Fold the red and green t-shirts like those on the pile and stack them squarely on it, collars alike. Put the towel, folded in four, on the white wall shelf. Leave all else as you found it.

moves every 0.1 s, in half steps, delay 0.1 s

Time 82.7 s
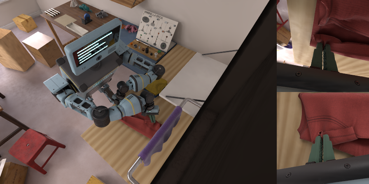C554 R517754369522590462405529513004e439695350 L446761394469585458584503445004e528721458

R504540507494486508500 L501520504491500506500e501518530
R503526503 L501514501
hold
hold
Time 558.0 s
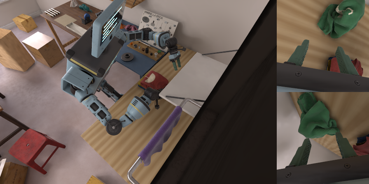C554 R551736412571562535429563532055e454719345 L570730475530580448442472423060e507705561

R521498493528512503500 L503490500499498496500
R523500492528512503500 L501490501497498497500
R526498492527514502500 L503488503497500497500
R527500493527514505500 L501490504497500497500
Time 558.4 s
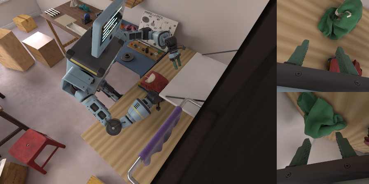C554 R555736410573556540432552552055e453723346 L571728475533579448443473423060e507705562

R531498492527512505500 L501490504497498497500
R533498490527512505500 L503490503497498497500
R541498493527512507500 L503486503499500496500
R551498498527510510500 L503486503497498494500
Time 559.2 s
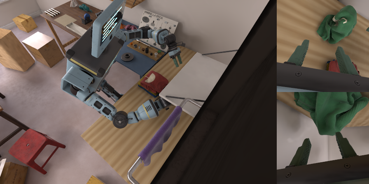C554 R576735409573548549438516577055e462723358 L572722477539574445443473423060e505704565

R504500499
hold
R500500500500500500515
R507502507499500501500
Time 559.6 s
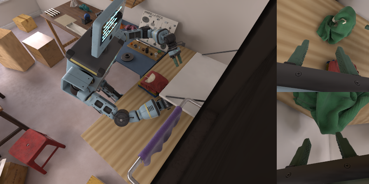C554 R578734409573547549438515577055e464722361 L572721477539574445443473423060e505703565

R517506517499498504500
R522508526497496506500
R525510526497494506500
R524510524499496504500
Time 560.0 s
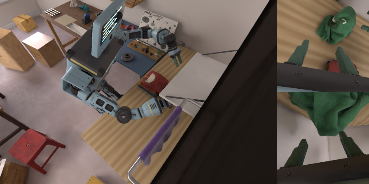C554 R582736413571550550436514576070e468719365 L572721477539574445443473423060e505703565

R524510524500498503500
R524514524
R522516523
R524520521
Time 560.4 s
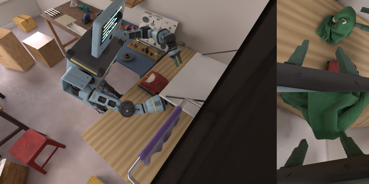C554 R587739418569551551435513575070e473715374 L572721477539574445443473423060e505703565

R524518521500500500500
R515514516
R507508507
hold
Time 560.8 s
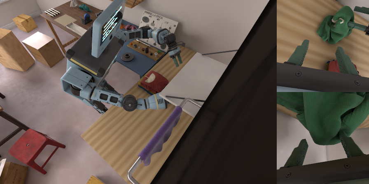C554 R591742422569552551435513575070e476712383 L572722477539574445443473423060e505703565

hold
hold
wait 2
R482482481 L507510493504502504500
R461466463500500500480 L516522485508504511500
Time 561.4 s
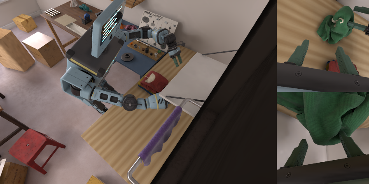C554 R591742422569552551435513575070e477712383 L572721477539574445443473423060e505703565

R448466453 L520526478510506516500
R443470455 L520528478511506517500
R437476461501502499500 L519530479511506514500
R433480462500504497500 L516530479510504513500
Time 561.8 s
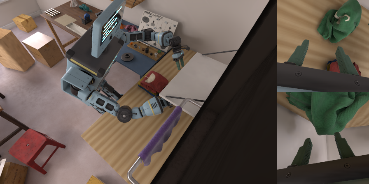C554 R579734412569551551435513575050e469717366 L577727472527582450442472423060e511704556

R428486464501504496500 L514532478510504513500
R425488467500506494490 L516530476511504511500
R425492467500506494500 L516532476510504510500
R425492467501504496500 L514530478508504511500
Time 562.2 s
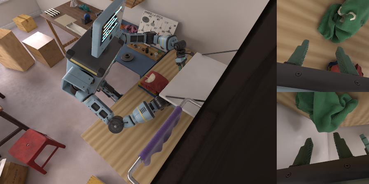C554 R563731405573549548439515578041e456723350 L580734467518588455442473423060e516704546

R427492465503504497500 L513530479507504510500
R428494464501504496500 L513526479507502507500
R428496464501502496500 L513526479507502507500
R428496464501502496500 L512526480506502509500
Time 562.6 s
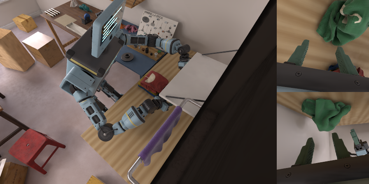C554 R547730397576546546442516580040e442727339 L583740462510591460442473423060e519704535

R451498475 L509518486504502507500
R480500491
hold
hold
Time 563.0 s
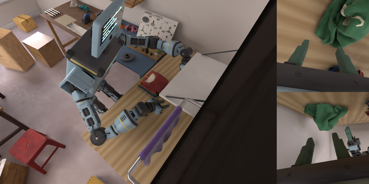C554 R539730393577544546443516580040e431728333 L584743460506592462442472423060e521704528

R500500500 L503502503497486503482
L507500504494474508500
L511500506491468511500
L513500504490468510500
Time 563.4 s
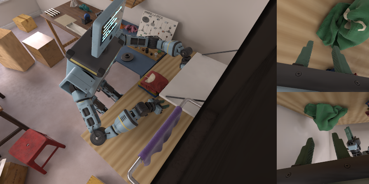C554 R539730393577544546443516580040e431728333 L586744461507591460454468418042e521704529

L510500504491468511500
L508500503491468511500
L510500502493468510500
L508500503493468510500
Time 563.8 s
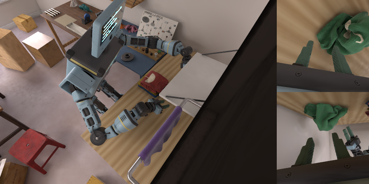C554 R539730393577544546443516580040e431728333 L588744461510589456478459412042e520705530

L508500500491468511500
L508502500490468510500
L508500500490468510500
L508500500491468511500
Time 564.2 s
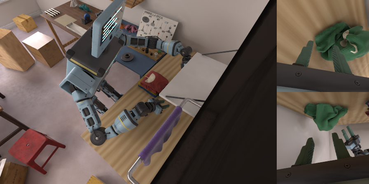C554 R539730393577544546443516580040e431728333 L590744462514587453503453412042e520706531

L507500499493468510500
L506500497493468510500
L506500497491470511500
L507500496490470513500
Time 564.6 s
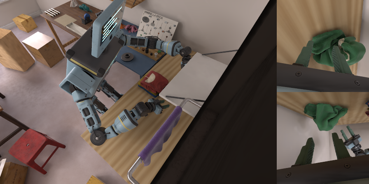C554 R539730393577544546443516580040e431728333 L591744461518586452528449419042e519707532

L506502494490470515500
L506502494490470515500
L506504494490472515500
L504504493489472514500
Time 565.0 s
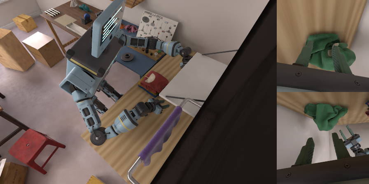C554 R539730393577544546443516580040e431728333 L593744460519584450551448432042e519708531

L506504492489470514500
L506504492490470515500
L506504492490472515500
L506506492490472515500
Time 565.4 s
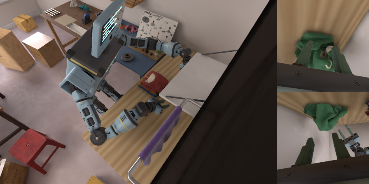C554 R539730393577544546443516580040e431728333 L594745458521582447570450449042e519710530

L506506492490470515500
L504506490490470515500
L504506490490470515500
L506506492490470515500
